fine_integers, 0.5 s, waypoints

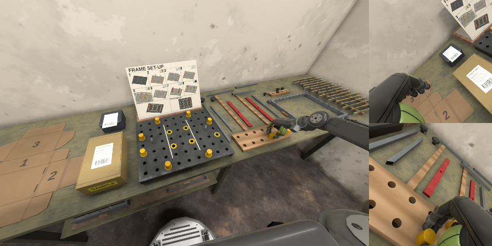R 443 -565 867, 0 1 -100, 99 17 0, 19, tips 15 29 125, 24 63 126, 6 63 126, -10 40 66, -21 39 59. L 301 430 1179, 0 0 -100, -100 0 0, 96, tips 15 12 123, 21 -106 124, 4 -106 125, -13 -107 122, -28 -104 102. Base. Head -10 45. Camera 100 -15 1390, 70 -12 -71, -18 -98 0
44256,-56470,86738,-20256,-23956,-74,1941,1476,2852,12458,2386,6286,12585,617,6300,12615,-996,4001,6581,-2106,3882,5923,30148,42956,117905,-22212,22199,12,9600,1507,1199,12309,2110,-10566,12423,398,-10619,12530,-1255,-10690,12154,-2814,-10437,10222,0,0,0,-1762,7841

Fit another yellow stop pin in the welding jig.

44235,-56478,87921,-20250,-23951,-67,318,1650,4233,12027,2244,5711,12322,618,5719,12245,-993,3998,6112,-2014,3934,5530,30166,42926,117910,-22214,22200,7,9600,1503,1195,12310,2112,-10563,12425,398,-10616,12531,-1257,-10692,12153,-2817,-10435,10224,3,5,2,-1751,7843
